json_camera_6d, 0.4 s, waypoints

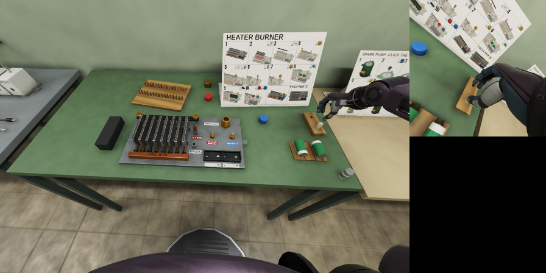R 440 -83 590, 0 60 80, 5 -80 59, 25, tips 13 20 105, 20 58 105, 5 58 105, -9 34 56, -18 33 50. Base. Camera 535, 0 -59 -81
{"arm": {"position": [0.440, -0.083, 0.590], "rotation": [-0.999, -0.036, 0.031, 0.048, -0.803, 0.595], "gripper": 0.025, "thumb": [0.013, 0.020, 0.105], "index": [0.020, 0.058, 0.105], "middle": [0.005, 0.058, 0.105], "ring": [-0.009, 0.034, 0.056], "little": [-0.018, 0.033, 0.050]}, "base": [0.000, 0.000, 0.000]}

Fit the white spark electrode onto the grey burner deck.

{"arm": {"position": [0.470, -0.074, 0.607], "rotation": [-0.999, -0.032, 0.035, 0.047, -0.804, 0.592], "gripper": 0.025, "thumb": [0.013, 0.021, 0.105], "index": [0.020, 0.059, 0.105], "middle": [0.005, 0.058, 0.105], "ring": [-0.009, 0.034, 0.055], "little": [-0.017, 0.033, 0.050]}, "base": [0.000, 0.000, 0.000]}
